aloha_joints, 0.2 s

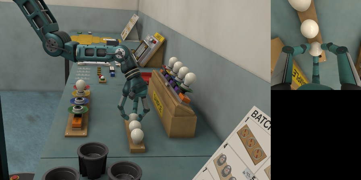R joints 10 28 67 -19 -59 -150, 588 -117 863, 1 0 -100, -82 57 -1, 34, tips 0 -27 151, 22 12 151, -22 13 151. Torso joints 756. Base. Camera 612 -1066 1318, -2 94 -34, 100 5 7
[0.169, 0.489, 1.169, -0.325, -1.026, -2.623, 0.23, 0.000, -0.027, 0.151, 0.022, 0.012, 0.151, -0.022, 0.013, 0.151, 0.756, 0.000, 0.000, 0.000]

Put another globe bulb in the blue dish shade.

[0.169, 0.488, 1.192, -0.321, -1.047, -2.631, 0.13, 0.000, -0.003, 0.139, -0.008, -0.005, 0.132, 0.007, -0.004, 0.133, 0.756, 0.000, 0.000, 0.000]
